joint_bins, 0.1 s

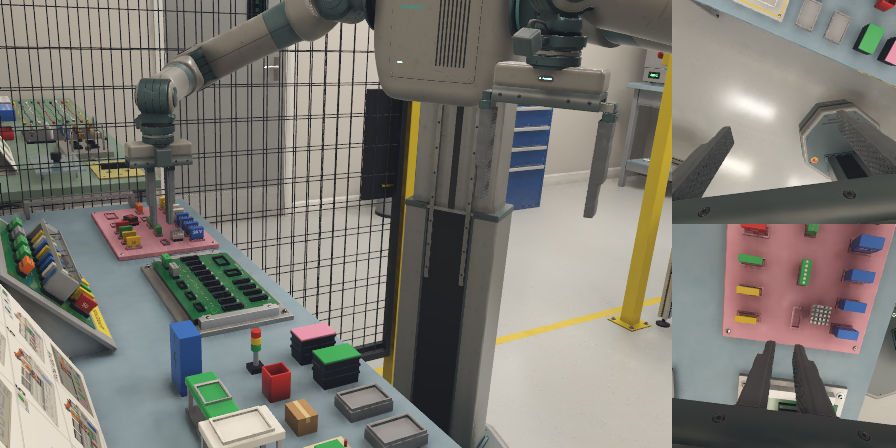R joints 5 67 -21 117 62 -87 154, 414 -468 81, 0 0 -100, -86 51 0, 22. L joints 76 58 -70 114 -93 100 -125, 542 334 299, 0 0 -100, 0 -100 0, 128. Torso joints 885. Base. Camera 1381 531 514, -82 -48 -30, -52 86 4

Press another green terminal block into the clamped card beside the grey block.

109 141 135 127 133 145 126 44 128 128 128 128 128 128 128 255 128 128 128 128
